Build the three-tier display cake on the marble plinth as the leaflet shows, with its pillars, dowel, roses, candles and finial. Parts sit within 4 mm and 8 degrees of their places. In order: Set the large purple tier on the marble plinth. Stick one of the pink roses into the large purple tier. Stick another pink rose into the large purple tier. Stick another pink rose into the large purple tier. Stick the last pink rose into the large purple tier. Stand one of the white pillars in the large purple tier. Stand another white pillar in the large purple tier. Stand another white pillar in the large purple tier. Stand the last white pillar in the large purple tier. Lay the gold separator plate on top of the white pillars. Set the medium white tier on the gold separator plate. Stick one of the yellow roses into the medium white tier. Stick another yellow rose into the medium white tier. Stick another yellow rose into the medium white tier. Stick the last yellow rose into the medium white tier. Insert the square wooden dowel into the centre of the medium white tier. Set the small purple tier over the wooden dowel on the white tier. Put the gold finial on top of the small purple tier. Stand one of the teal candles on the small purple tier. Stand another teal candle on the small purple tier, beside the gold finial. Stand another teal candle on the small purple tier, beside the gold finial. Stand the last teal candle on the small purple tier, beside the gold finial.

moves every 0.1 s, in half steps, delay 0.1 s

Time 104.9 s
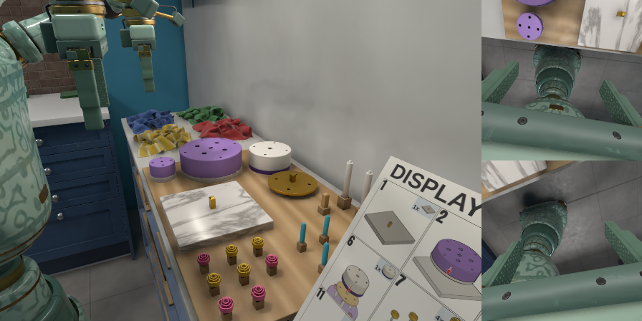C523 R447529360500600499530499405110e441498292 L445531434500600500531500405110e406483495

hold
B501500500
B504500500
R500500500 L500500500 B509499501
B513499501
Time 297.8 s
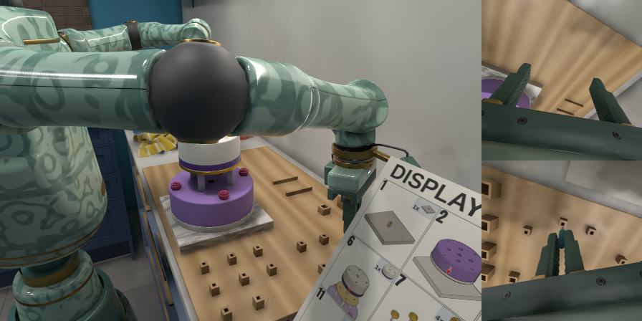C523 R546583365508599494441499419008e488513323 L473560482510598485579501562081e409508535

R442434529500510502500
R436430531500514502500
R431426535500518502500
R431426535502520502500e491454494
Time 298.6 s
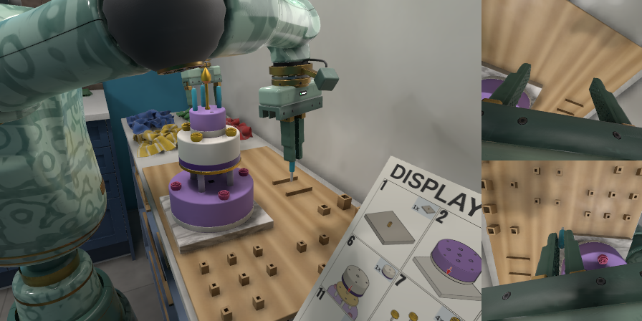C523 R519553379506600493423500436008e483496318 L473560482510598485579501562081e409507534

R428426538502524502500
R428428538502522502500
R427430536500520502500
R427432536500518502500
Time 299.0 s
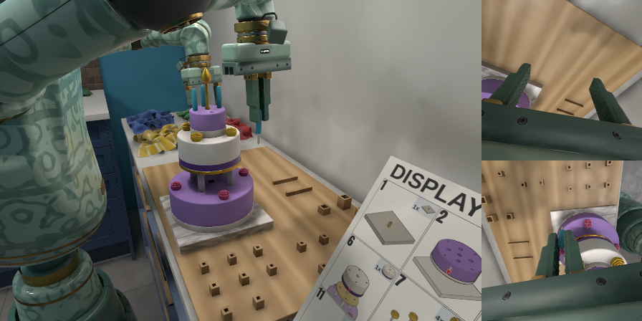C523 R504538387504600493414500450008e482488321 L473560482510598485579501562081e409507534

R431436537502514502500
R435448533502512502500
R444462529
R457476523500504502500
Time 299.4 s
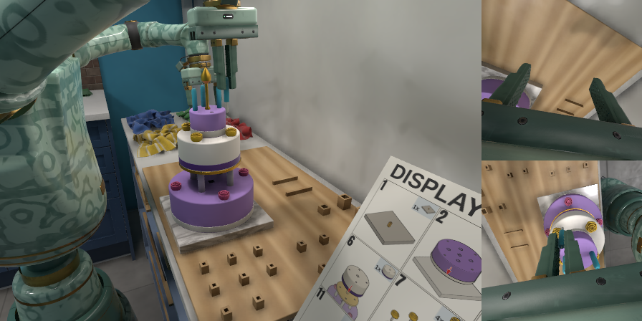C523 R490525394503600493409500459008e481481326 L473560482510598485579501562081e409507534

R473494514
R484504507
R493506503
hold
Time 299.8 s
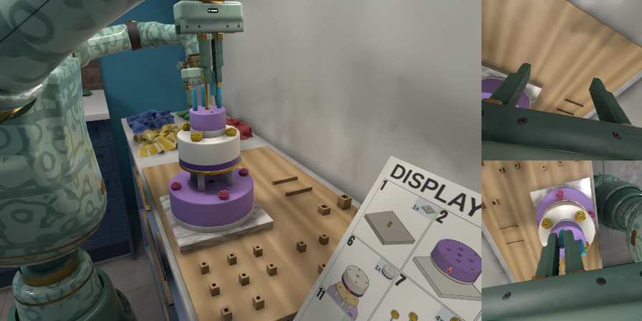C523 R485524397502600492408499460008e481479330 L473560482510598485579501562081e409507534

hold
hold
R497502506
R494504511
R493504515
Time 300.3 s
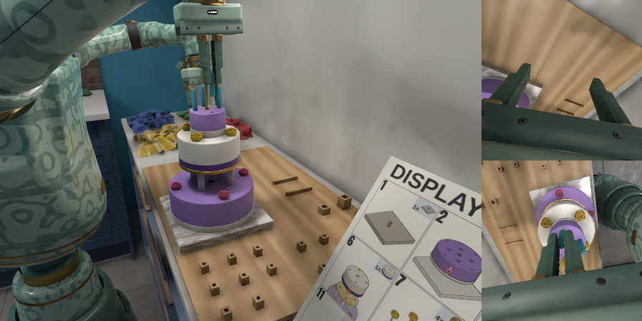C523 R485525398502600492408499460008e481479330 L473560482510598485579501562081e409507534

R496506513
R497508508
R498512502
R498514500
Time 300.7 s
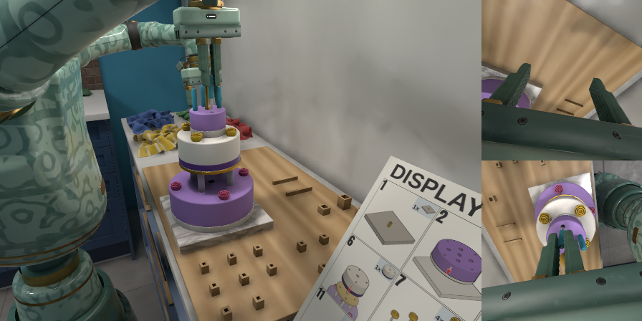C523 R484526400502600492408499460008e482480333 L473560482510598485579501562081e409507534

R498518500
R500526500
R500530500
R500520498
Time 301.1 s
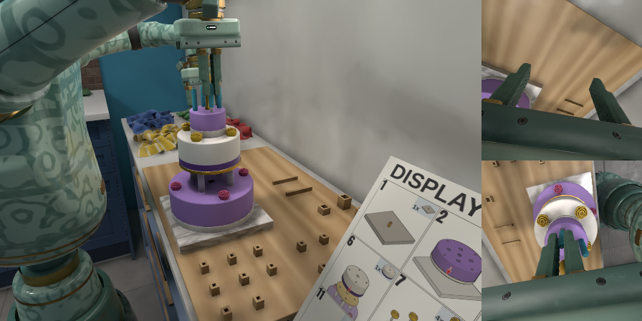C523 R484531400502600492408499460008e483482332 L473560482510598485579501562081e409507534

hold
R498500500
hold
hold
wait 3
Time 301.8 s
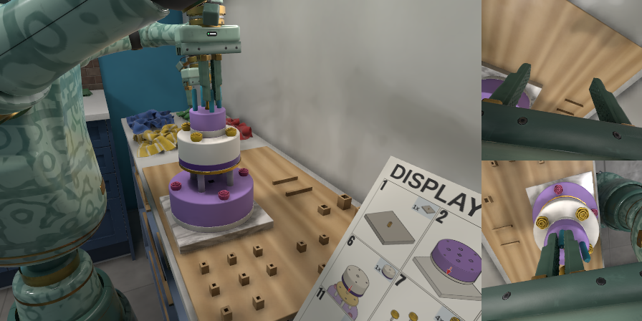C523 R484533400502600492408499460008e484484332 L473560482510598485579501562081e409507534

hold
R500502498500500500513
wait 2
R498498500
R498494500
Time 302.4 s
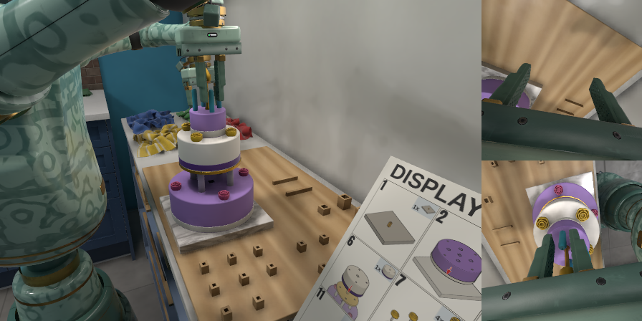C523 R484533400502600492408499460021e484484332 L473560482510598485579501562081e409507534

R498488500
R498478500
R500466500
R502454486500500500509
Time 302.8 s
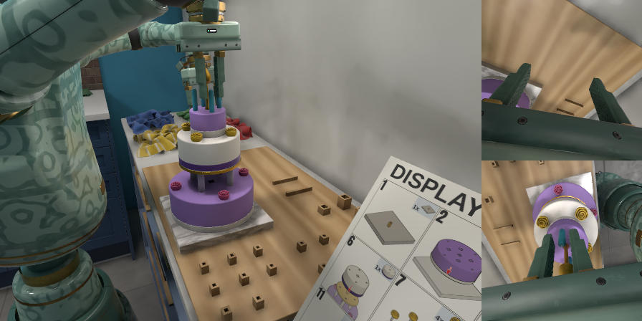C523 R484531400502600492408499460021e483482332 L473560482510598485579501562081e409507534

R506446463
R511446435500500500528
R515456413
R516472405500500500538
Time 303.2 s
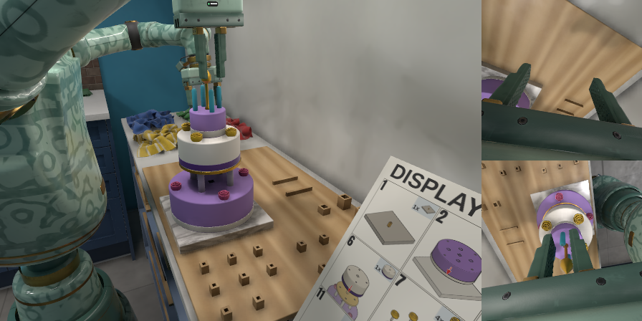C523 R486520392502600493408499460021e478477325 L473560482510598484579501562081e409507534

R516488405
R514506419
R511520437
R507524459
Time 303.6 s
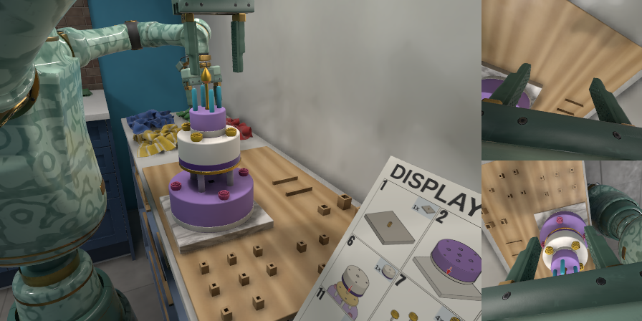C523 R489517373502600494408499460059e471479309 L473560482510598484579501562081e409507534

R504518476
R502510490
R499504496
R498502500
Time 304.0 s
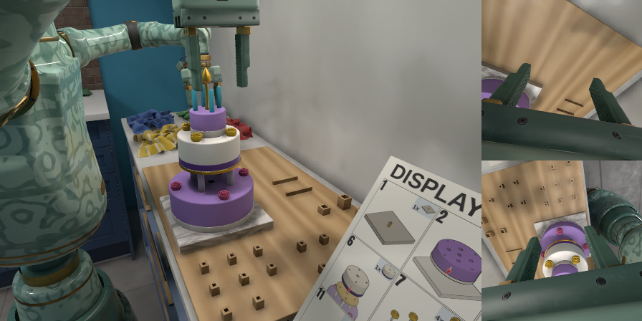C523 R490521367502600493408499460059e469482304 L473560482510598484579501562081e409507534

hold
hold
hold
hold
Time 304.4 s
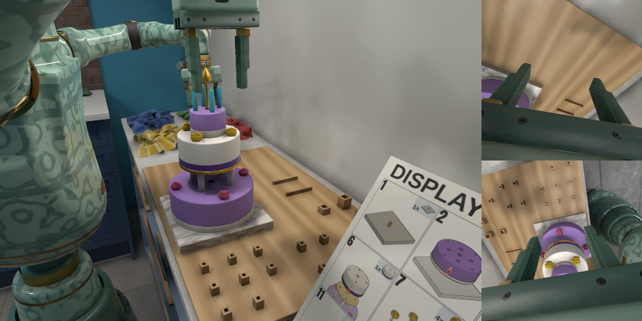C523 R490522367502600493408499460059e469483304 L473560482510598485579501562081e409507534

hold
hold
hold
hold
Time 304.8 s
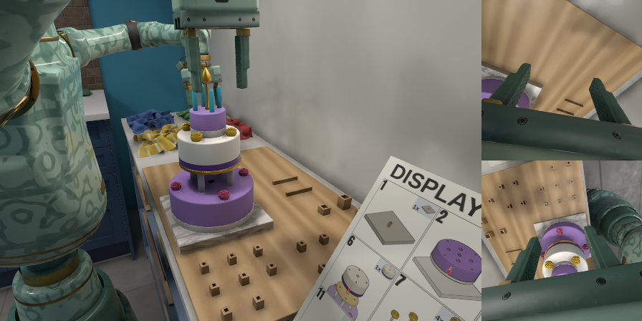C523 R490522367502600493408499460059e469483304 L473560482510598485579501562081e409507534

done
